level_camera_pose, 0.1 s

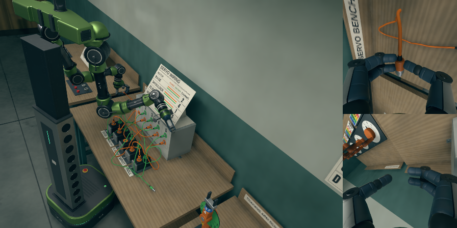R 127 994 1180, 51 78 -35, -7 45 89, 29, tips 0 -24 129, 12 23 131, -12 23 130. L -261 1199 1867, 42 89 18, -73 45 -51, 11, tips 0 14 127, 12 -14 129, -12 -13 130. Base. Camera 1359, 7 59 81, 99 -11 0
R532749545551578465493545589029t500500500i500500500m500500500 L435800717542589518427545449011t500500500i500500500m500500500 B500500500

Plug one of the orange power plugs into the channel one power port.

Rt500500499i500500499 L441795705550586509417551477000t500489494i500511494m500511494
